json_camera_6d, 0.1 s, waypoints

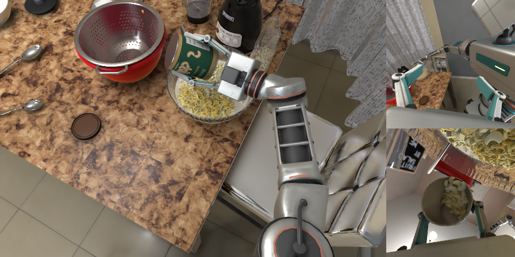R -19 -182 688, -84 -42 35, -33 90 30, 82. L -627 57 297, 97 22 11, -22 97 -6, 144. Camera 738, -4 -45 -89
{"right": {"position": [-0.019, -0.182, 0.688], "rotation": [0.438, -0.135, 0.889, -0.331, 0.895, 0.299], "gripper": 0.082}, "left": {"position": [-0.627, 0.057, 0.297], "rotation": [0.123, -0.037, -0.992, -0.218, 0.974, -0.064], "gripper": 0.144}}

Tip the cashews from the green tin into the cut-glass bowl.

{"right": {"position": [-0.014, -0.188, 0.676], "rotation": [0.368, -0.121, 0.922, -0.392, 0.879, 0.271], "gripper": 0.072}, "left": {"position": [-0.627, 0.057, 0.297], "rotation": [0.123, -0.037, -0.992, -0.218, 0.974, -0.063], "gripper": 0.144}}
